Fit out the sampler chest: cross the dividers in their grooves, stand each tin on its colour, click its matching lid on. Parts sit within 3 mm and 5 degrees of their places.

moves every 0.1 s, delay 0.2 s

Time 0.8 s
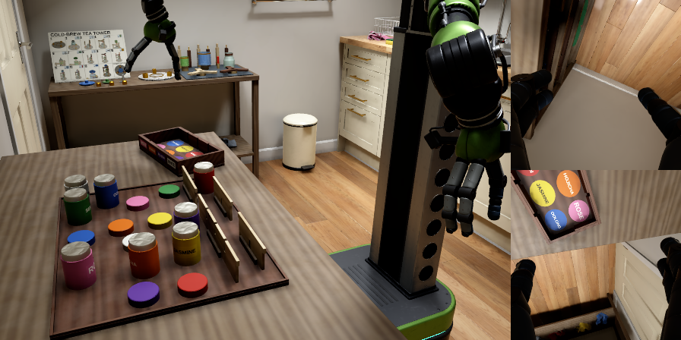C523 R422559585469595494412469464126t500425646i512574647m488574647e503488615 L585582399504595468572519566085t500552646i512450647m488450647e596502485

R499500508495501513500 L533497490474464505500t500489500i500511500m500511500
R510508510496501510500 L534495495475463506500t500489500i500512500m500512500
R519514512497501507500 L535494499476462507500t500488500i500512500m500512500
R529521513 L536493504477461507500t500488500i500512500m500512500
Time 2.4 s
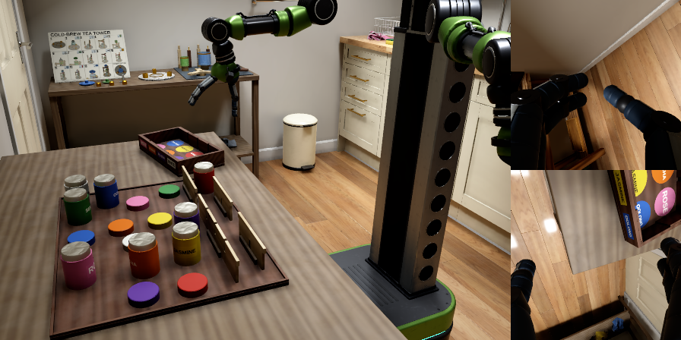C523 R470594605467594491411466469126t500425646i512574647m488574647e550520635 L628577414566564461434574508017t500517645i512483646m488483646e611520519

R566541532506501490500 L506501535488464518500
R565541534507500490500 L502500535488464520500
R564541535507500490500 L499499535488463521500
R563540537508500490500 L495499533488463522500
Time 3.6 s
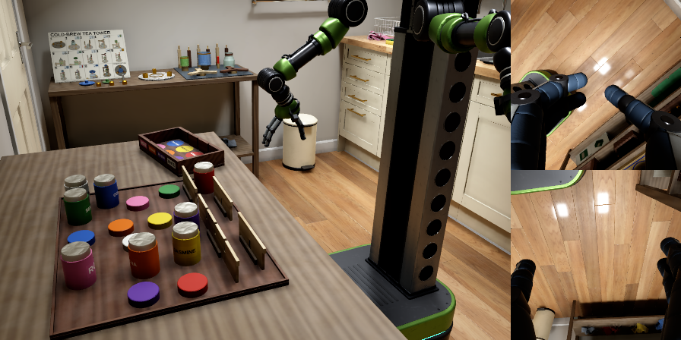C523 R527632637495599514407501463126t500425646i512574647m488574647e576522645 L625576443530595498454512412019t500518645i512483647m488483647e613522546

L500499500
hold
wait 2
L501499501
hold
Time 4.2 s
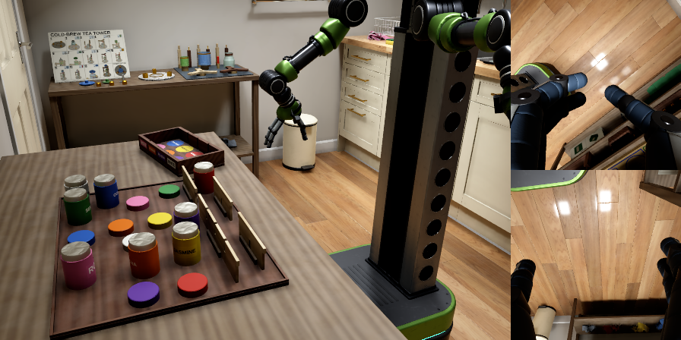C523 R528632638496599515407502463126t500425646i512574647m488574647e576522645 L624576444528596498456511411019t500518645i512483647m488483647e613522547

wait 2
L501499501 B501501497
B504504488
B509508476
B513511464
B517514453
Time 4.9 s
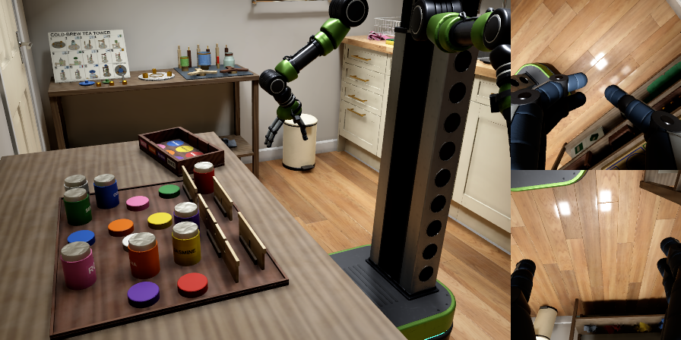C523 R529632639496599515406501466126t500425646i512574647m488574647e577522644 L618575442528596497453510412019t500518645i512483647m488483647e610522545

B521517443
B524520435
B527522428
L500500501 B528523423
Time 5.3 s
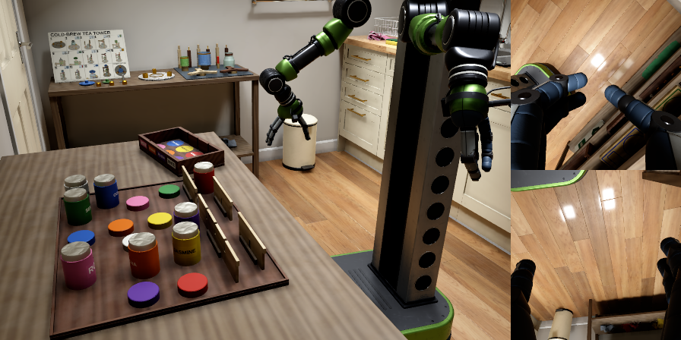C523 R531632642499599516402502481126t500425646i512574647m488574647e579522639 L588576433527596493440511421019t500518645i512483647m488483647e597522536

B530523420
B530523420
B530523421
B528522423
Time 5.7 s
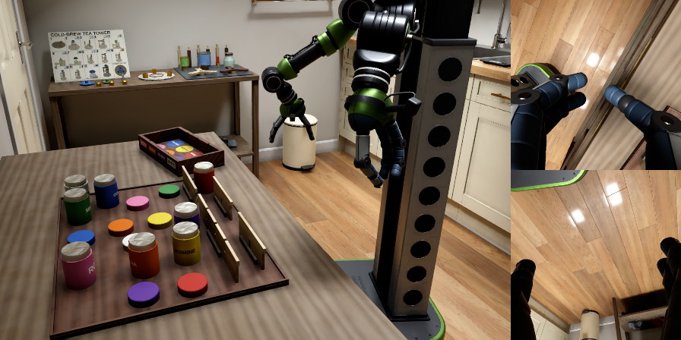C523 R534632645502599516400502504126t500425646i512574647m488574647e581522632 L542576429525596487424511436019t500518645i512483647m488483647e574522528

B526521428
B524519435
B521517443
B517514453
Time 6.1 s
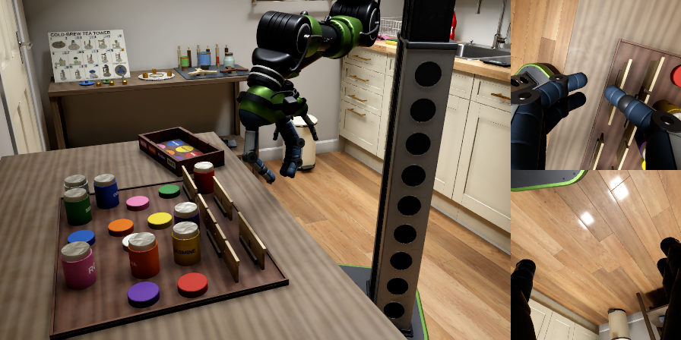C523 R537632648505599515403502523126t500425646i512574647m488574647e581522627 L505576434522596482413511452019t500518645i512483647m488483647e558522525

B512511464
B508508476
B504504488
hold
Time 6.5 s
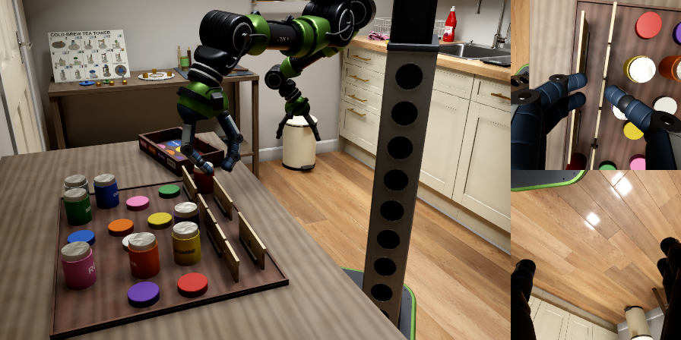C523 R540632649507599514407502536126t500425646i512574647m488574647e581522622 L479576442519596479407511464019t500518645i512483647m488483647e541522525

L502499500
hold
hold
hold
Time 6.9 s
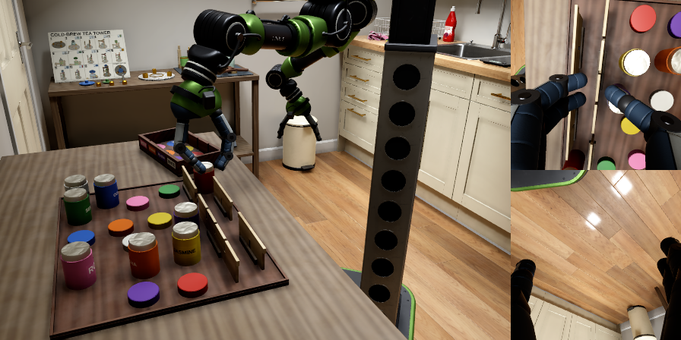C523 R541632649507599514407502536126t500425646i512574647m488574647e581522622 L479576443519596479407511464019t500518645i512483647m488483647e541522525

hold
hold
hold
hold
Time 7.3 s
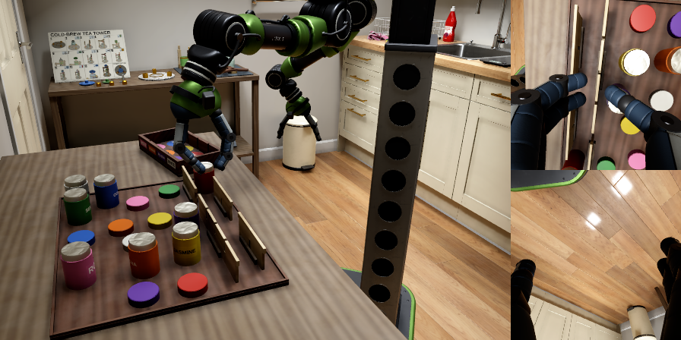C523 R540632649507599514407502536126t500425646i512574647m488574647e580522622 L478576442519596479407511464019t500518645i512483647m488483647e541522525

L504507498500499500500
L506517496
L506532496
L505541497
L503541499
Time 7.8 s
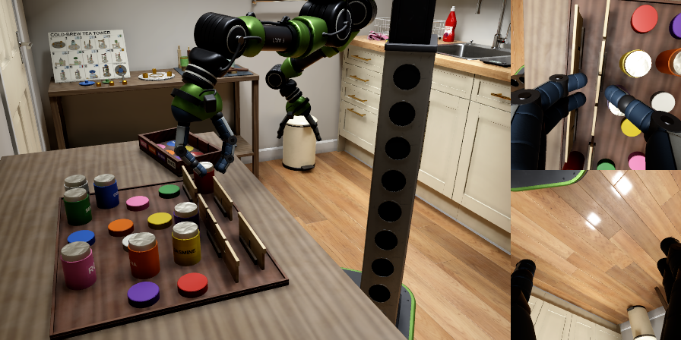C523 R540632649507599514407502536126t500425646i512574647m488574647e580522622 L479578442519596480407511464019t500518645i512483647m488483647e541522525

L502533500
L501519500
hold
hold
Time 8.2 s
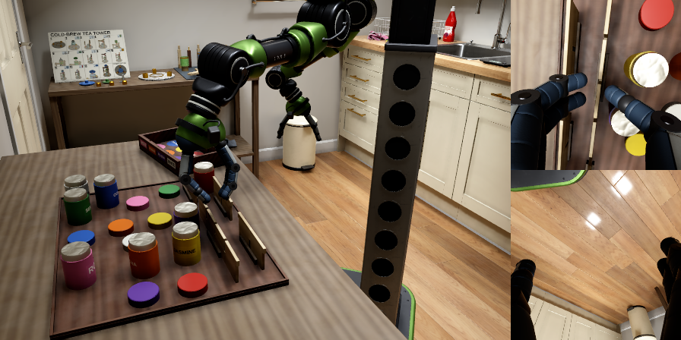C523 R540632649507599514407502536126t500425646i512574647m488574647e580522622 L480591441520596480408511464019t500518645i512483647m488483647e540522524

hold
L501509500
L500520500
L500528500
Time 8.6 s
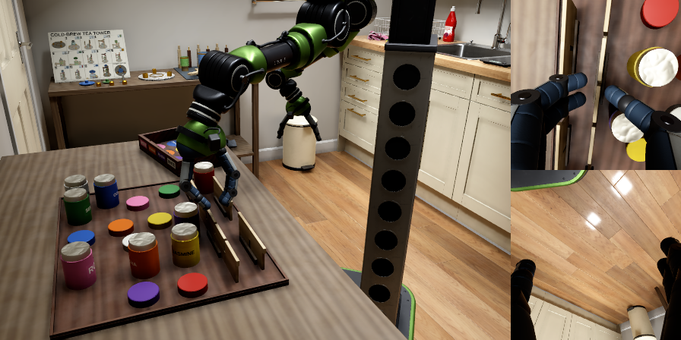C523 R540632649507599514407502536126t500425646i512574647m488574647e580522622 L480594441519596480407511464019t500518645i512483647m488483647e540522524

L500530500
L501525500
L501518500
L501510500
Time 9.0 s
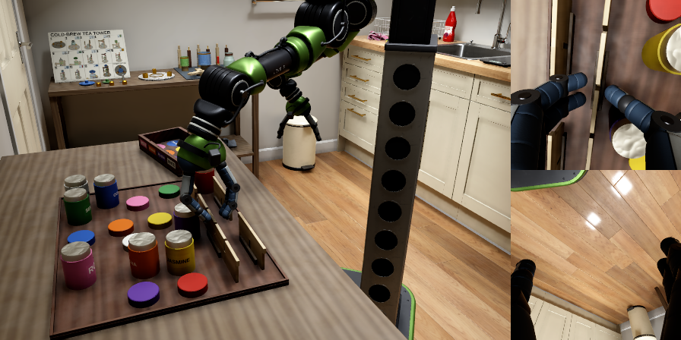C523 R540632649507599514407502536126t500425646i512574647m488574647e580522622 L480603441519596480408511464019t500518645i512483647m488483647e538522522

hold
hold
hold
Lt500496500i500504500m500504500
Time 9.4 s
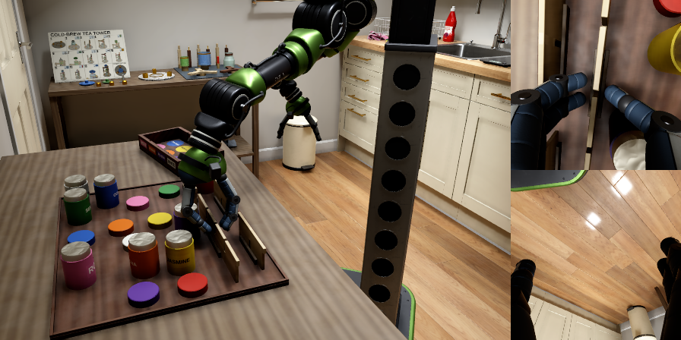C523 R540632649507599514407502536126t500425646i512574647m488574647e580522622 L480607441519596480407511464019t500518645i512483647m488483647e537522521

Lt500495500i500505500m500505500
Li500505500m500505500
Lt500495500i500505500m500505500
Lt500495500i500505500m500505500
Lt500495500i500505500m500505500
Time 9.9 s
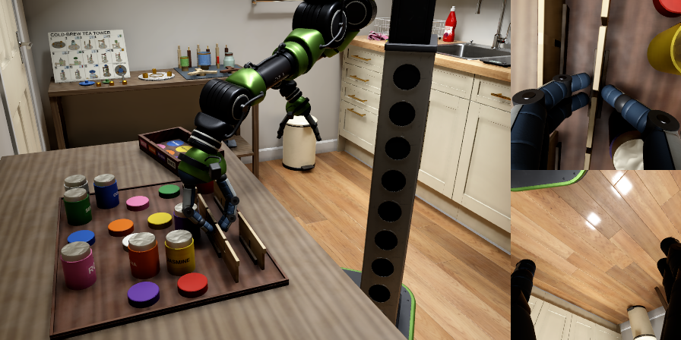C523 R540632649507599514407502536126t500425646i512574647m488574647e580522622 L480607441519596480407511464011t500514645i512487647m488487647e537522521

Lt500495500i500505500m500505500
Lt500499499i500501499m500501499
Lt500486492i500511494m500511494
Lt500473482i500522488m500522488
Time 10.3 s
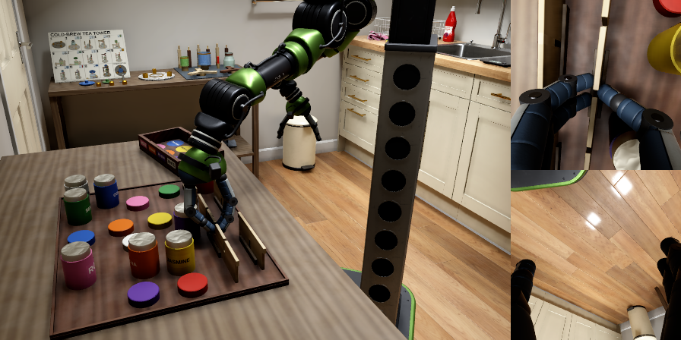C523 R540632649507599514407502536126t500425646i512574647m488574647e580522622 L480607441519596480407511464002t500510646i512491647m488491647e537522521

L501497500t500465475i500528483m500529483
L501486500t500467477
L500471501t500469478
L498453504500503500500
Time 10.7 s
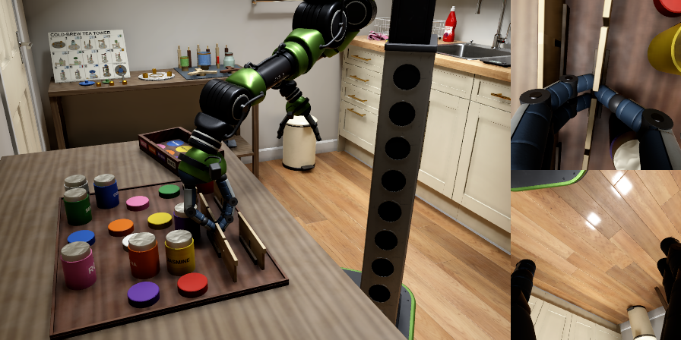C523 R540632649507599514407502536126t500425646i512574647m488574647e580522622 L480607441519596480407511464000t500507644i512492646m488492646e537522521

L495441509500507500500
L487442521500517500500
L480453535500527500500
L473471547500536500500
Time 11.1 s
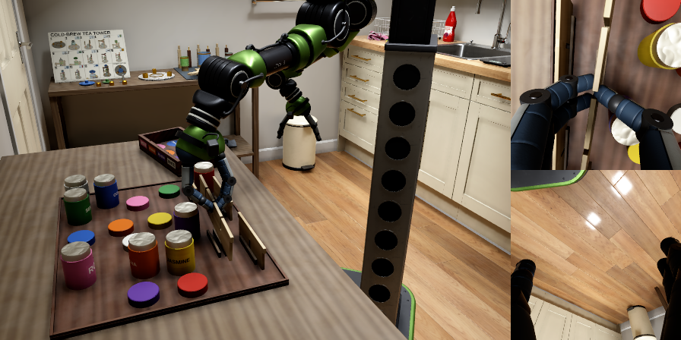C523 R540632649507599514407502536126t500425646i512574647m488574647e580522622 L479593442519596479406511466000t500507643i512492645m488492646e540522525

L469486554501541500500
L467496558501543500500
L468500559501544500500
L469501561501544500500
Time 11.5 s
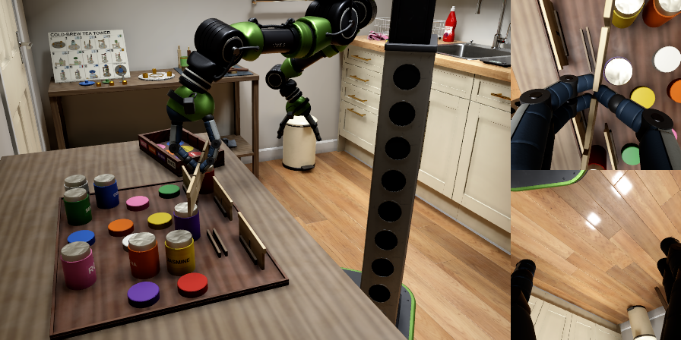C523 R540632649507599514407502536126t500425646i512574647m488574647e580522622 L469581458508596473401511509000t500507643i512492645m488492646e547521529

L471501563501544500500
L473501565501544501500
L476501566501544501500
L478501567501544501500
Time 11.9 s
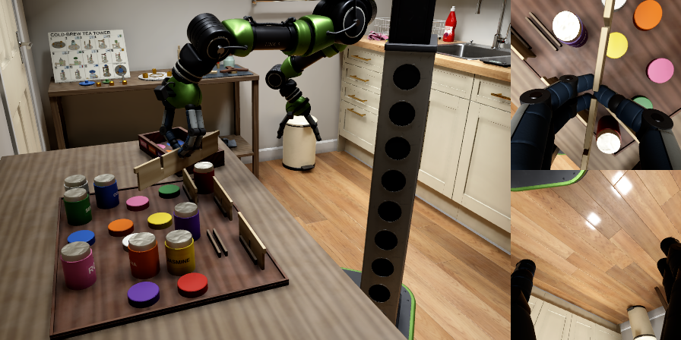C523 R540632649507599514407502536126t500425646i512574647m488574647e580522622 L458581479494596472419512557000t500507643i512492645m488492646e550521528

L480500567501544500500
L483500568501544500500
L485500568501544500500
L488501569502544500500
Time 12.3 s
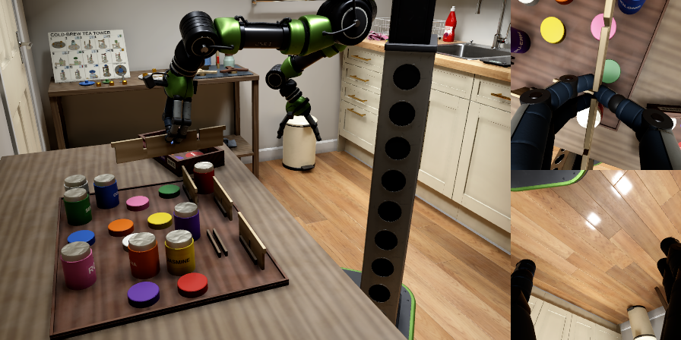C523 R540632649507599514407502536126t500425646i512574647m488574647e580522622 L451581500482596477452512587000t500507643i512492645m488492646e551521526

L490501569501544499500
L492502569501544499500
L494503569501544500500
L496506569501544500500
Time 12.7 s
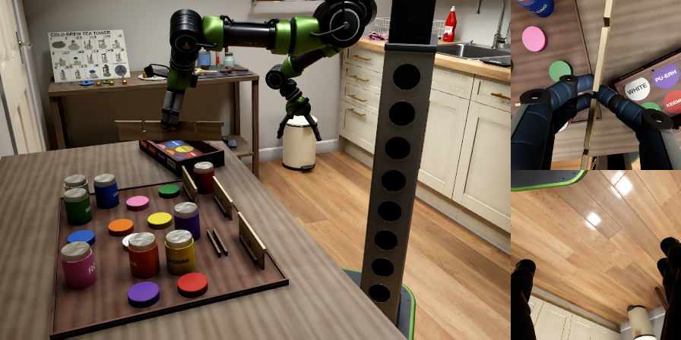C523 R540632649507599514407502536126t500425646i512574647m488574647e580522622 L446581523474596489502512599000t500507643i512492645m488492646e546522522

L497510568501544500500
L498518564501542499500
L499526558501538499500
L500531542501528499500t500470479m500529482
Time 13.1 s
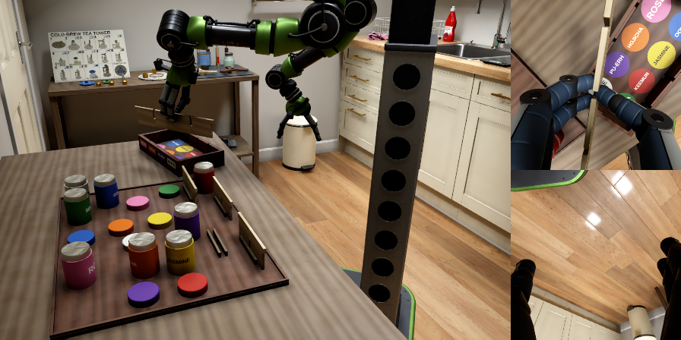C523 R540632649507599514407502536126t500425646i512574647m488574647e580522622 L444582547472596503551512585000t500507643i512492645m488492646e537522520

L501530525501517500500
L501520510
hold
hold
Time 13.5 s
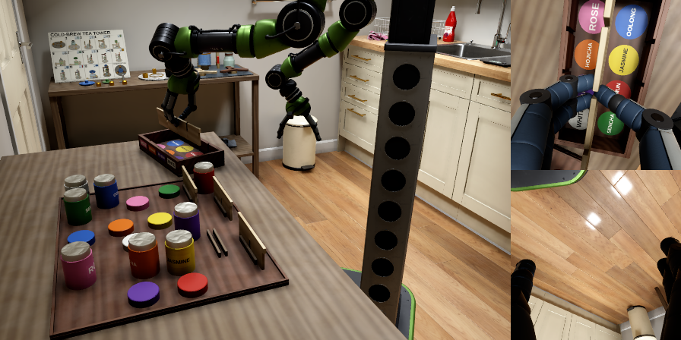C523 R540632650507599514407502536126t500425646i512574647m488574647e581522622 L444592564476596514579511561000t500507643i512492645m488492646e526522523

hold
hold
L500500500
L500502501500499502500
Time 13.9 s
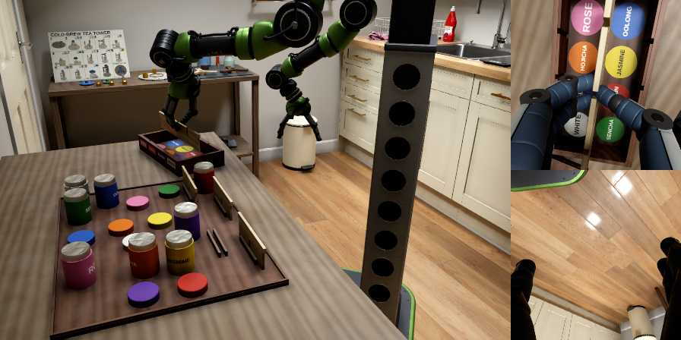C523 R540632649507599514407502536126t500425646i512574647m488574647e581522621 L444595564476596515580511560000t500507643i512492645m488492646e525522524

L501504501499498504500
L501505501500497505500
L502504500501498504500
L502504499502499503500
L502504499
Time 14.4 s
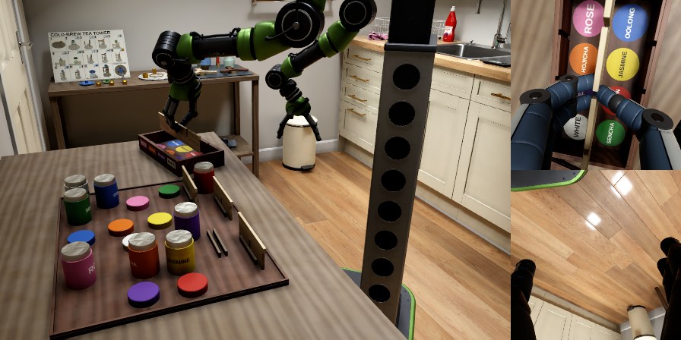C523 R540632650507599514407502536126t500425646i512574647m488574647e581522622 L444596565472595514578514561000t500507643i512492645m488492646e527522523

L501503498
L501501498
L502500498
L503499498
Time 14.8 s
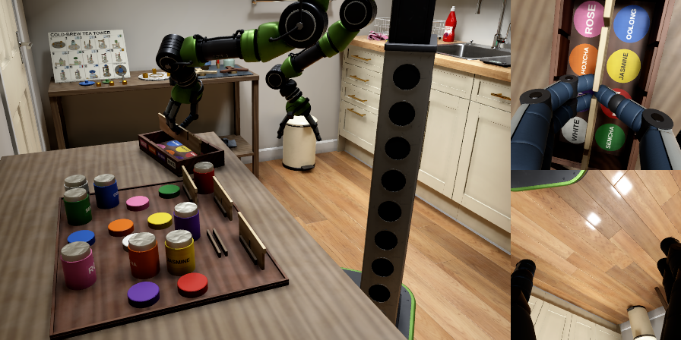C523 R540632649507599514407502536126t500425646i512574647m488574647e581522622 L444597565470594515577515562000t500507643i512492645m488492646e528522523

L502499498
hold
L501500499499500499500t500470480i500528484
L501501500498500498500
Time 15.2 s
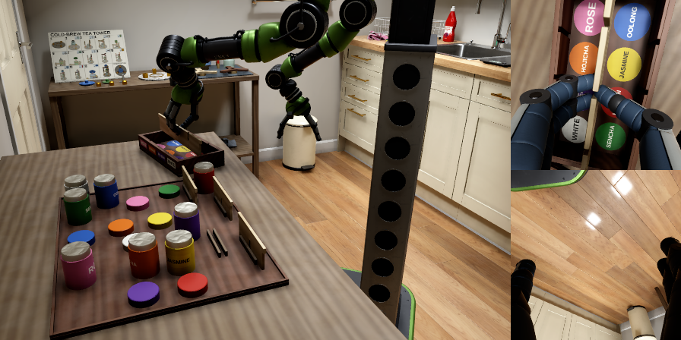C523 R540632650507599514407502536126t500425646i512574647m488574647e581522622 L444597564470594515577515562000t500507643i512492645m488492646e529522523

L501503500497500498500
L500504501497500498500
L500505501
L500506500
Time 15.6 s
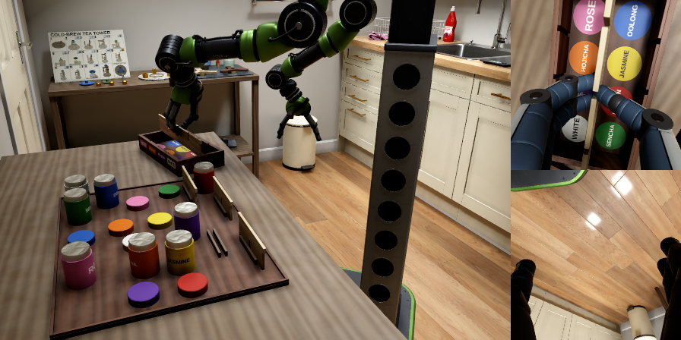C523 R540632650507599514407502536126t500425646i512574647m488574647e581522622 L444598564472595513577515562000t500507643i512493645m488492646e527522523

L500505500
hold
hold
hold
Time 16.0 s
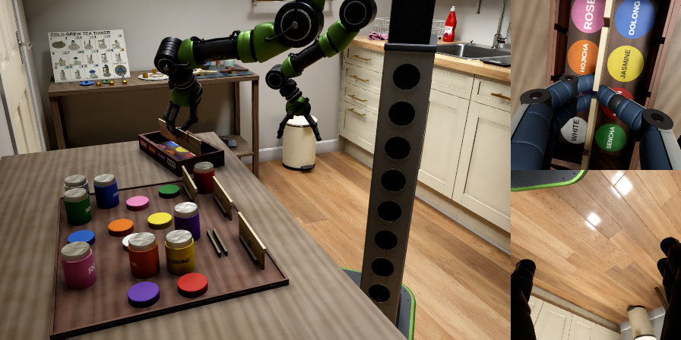C523 R540632650507599514407502536126t500425646i512574647m488574647e581522622 L444600565473595512578515561000t500507643i512493645m488492646e526522524

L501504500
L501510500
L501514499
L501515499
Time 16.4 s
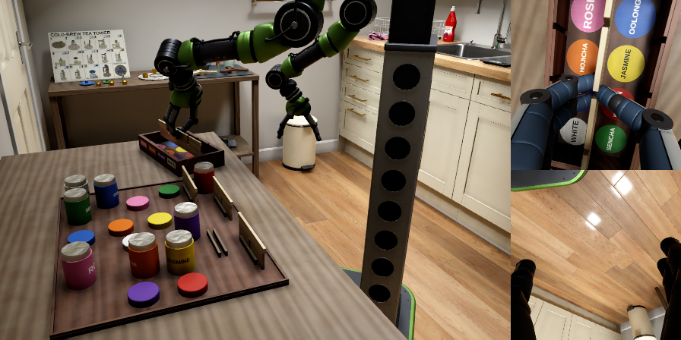C523 R540632649507599514407502536126t500425646i512574647m488574647e581522621 L444602565473595512578515561000t500507643i512493645m488492646e525522524

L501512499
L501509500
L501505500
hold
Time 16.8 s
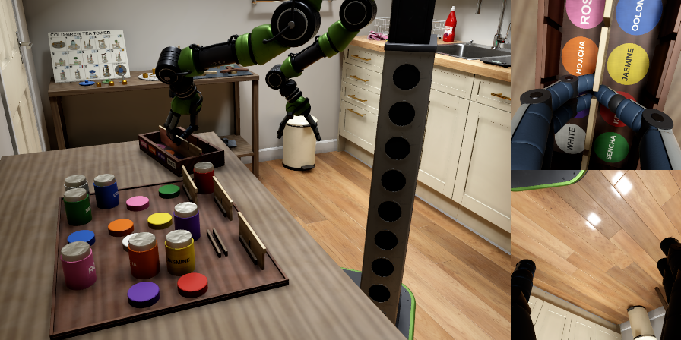C523 R540632650507599514407502536126t500425646i512574647m488574647e581522621 L444607565473595512578515561000t500507643i512493646m488492646e524521524

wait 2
Lt500484492i500515493m500516492
L501499499t500501500i500501500m500501500
L501498499t500501500i500499500m500499500
L501496499t500502500i500497500m500497500
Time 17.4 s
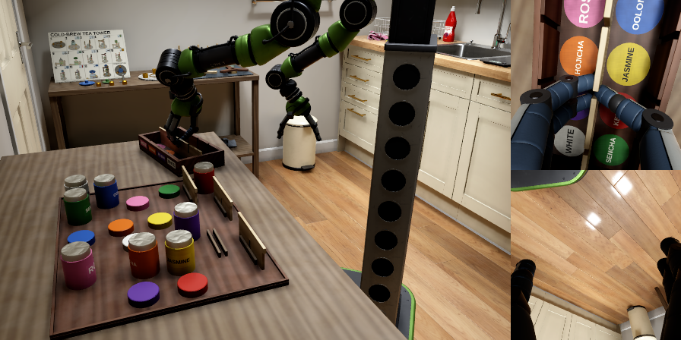C523 R540632650507599514407502536126t500425646i512574647m488574647e581522622 L444607565473595512578515561000t500508644i512492646m488492646e524521524

L501486499500498500500t500502500i500496500m500496500
L501472497500496500500t500506500i500493500m500494500
L504459488498487498500t500508500i500493500m500494500
L507455477497477497500t500507501
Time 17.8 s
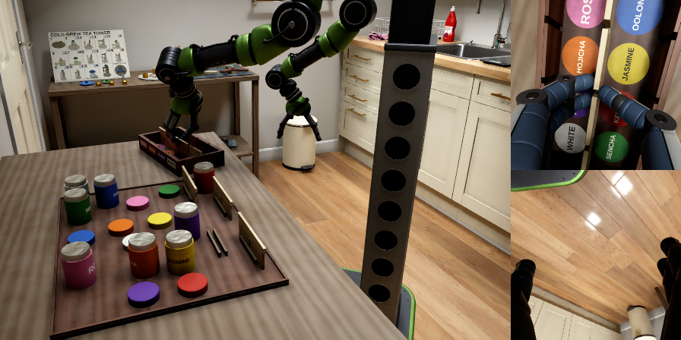C523 R540632650507599514407502536126t500425646i512574647m488574647e581522622 L444605564472595511577515562006t500511644i512489646m488488646e524522524

L509465467496467495500t500504501
L511480461496462494500
L511492459496458492500
L511497459497457492500
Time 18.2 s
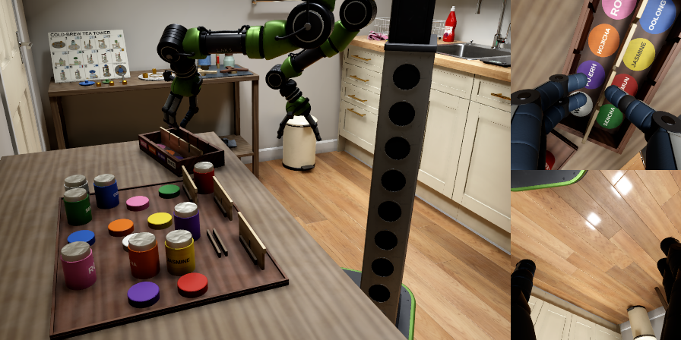C523 R541632649507599514407502536126t500425646i512574647m488574647e581522622 L446591554476597499553514584019t500519645i512483646m488483646e534522521

L510499459498457492500
L510500459499458492500
L511500459500458492500
L510499459501457492500
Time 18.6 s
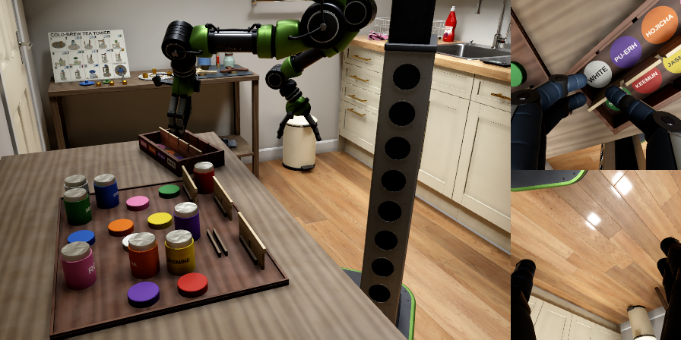C523 R540632650507599514407502536126t500425646i512574647m488574647e580522622 L450590540490599487506514599019t500519645i512483646m488483646e540522520

L510499460502457493500
L510500460503457493500
L510500460504458494500
L510499460504458494500
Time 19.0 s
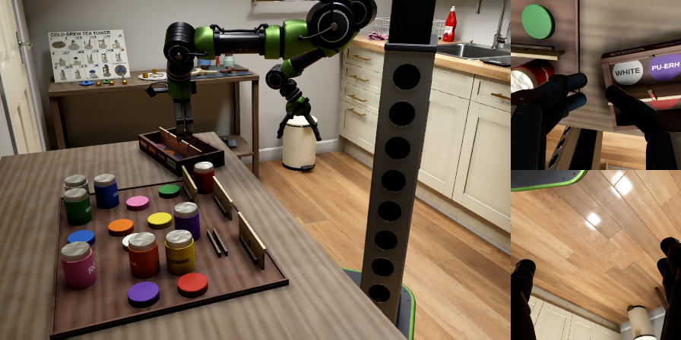C523 R540632649507599514407502536126t500425646i512574647m488574647e581522622 L453590528504599488464513592019t500519645i512482646m488483646e542522520

L511499460505458495500
L511500460505457496500
L511501460506457497500
L511501460506457497500
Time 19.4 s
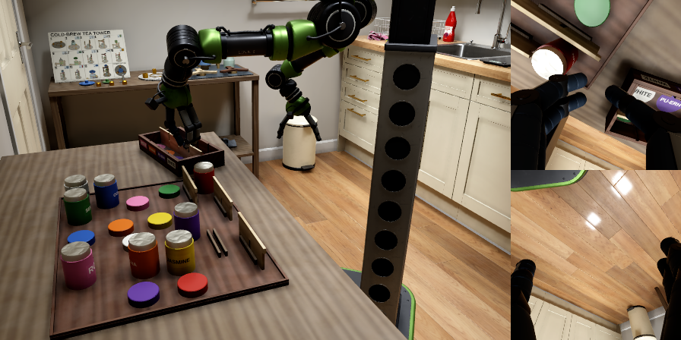C523 R540632649507599514407502536126t500425646i512574647m488574647e580522622 L456590514515599499424512564019t500519645i512482646m488483646e545522522

L511502460507458498500
L512502461507458499500
L512503462506459500500
L511504464506462501500
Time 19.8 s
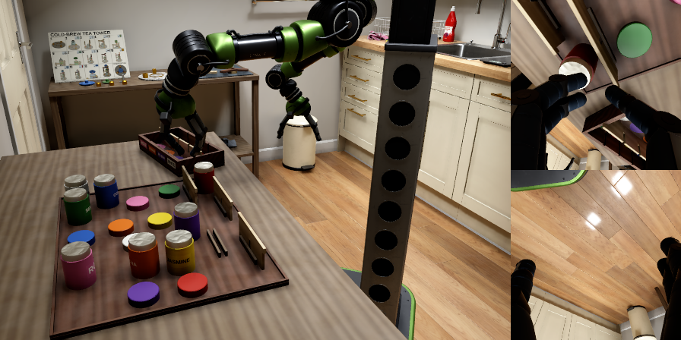C523 R540632649507599514407502536126t500425646i512574647m488574647e580522622 L460591499514597518402512513019t500519645i512482646m488483646e546522525

L509506470504469501500
L507508478503477501500
L505506487501486501500
hold
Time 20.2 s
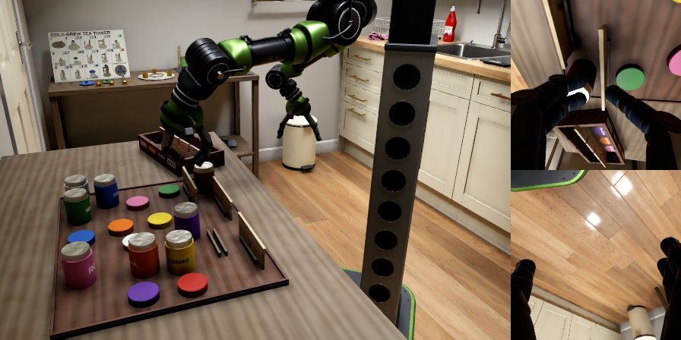C523 R540632649507599514407502536126t500425646i512574647m488574647e580522622 L463593488504596528404511474019t500519645i512482646m488483646e546522527

hold
hold
hold
hold
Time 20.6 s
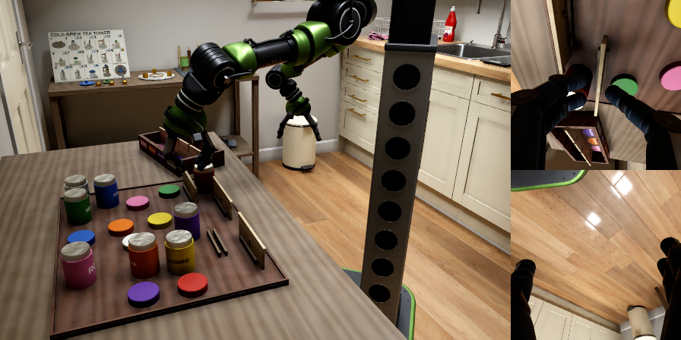C523 R540632649507599514407502536126t500425646i512574647m488574647e580522622 L463594487502596528406511468019t500519645i512482646m488483646e546522528

hold
hold
hold
L500501500
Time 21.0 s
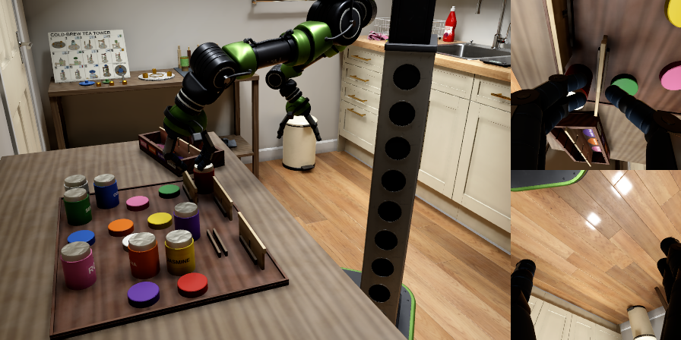C523 R540632649507599514407502536126t500425646i512574647m488574647e580522622 L463594487502596528406511469019t500519645i512482646m488483646e546522528

L500509500
L500518500
L500526499500501500500
L501529500
